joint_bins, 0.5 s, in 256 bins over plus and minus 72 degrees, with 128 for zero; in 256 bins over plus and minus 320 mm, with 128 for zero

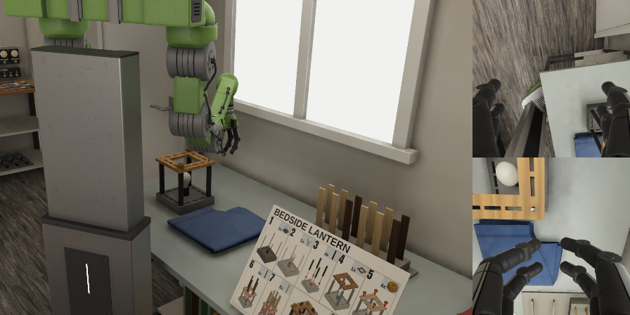R joints -5 -1 46 73 107 163 141, 507 -162 242, 0 0 -100, 87 -49 0, 24, tips 18 -20 146, 18 20 146, -18 20 147, -18 -20 147. L joints 30 -4 84 38 106 164 -145, 469 422 341, 0 -1 -100, 75 -66 0, 126, tips 18 74 147, 18 -74 147, -18 -74 147, -18 74 147. Torso joints 838. Base. Camera -1096 -680 826, 90 27 -34, 29 -95 4

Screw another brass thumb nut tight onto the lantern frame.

162 115 145 120 139 115 61 49 128 128 128 128 128 128 128 128 128 128 128 128 128 128 128 128 128 128 128 255 128 128 128 128 128 128 128 128 128 128 128 128 128 128 128 128
